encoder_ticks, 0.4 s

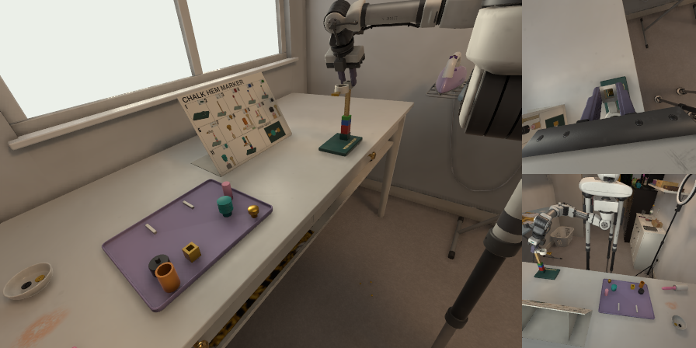R joints 101 103 -86 97 -104 97 97, 542 -505 233, -10 -46 -88, -98 21 1, 26. Torso joints 625. Base. Camera 368 419 436, 46 -72 -52, -87 -47 -11
3197,3218,1071,3156,859,3146,3148,26,625,0,0,2048

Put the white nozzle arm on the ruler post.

3198,3208,1059,3164,849,3138,3157,20,625,0,0,2048
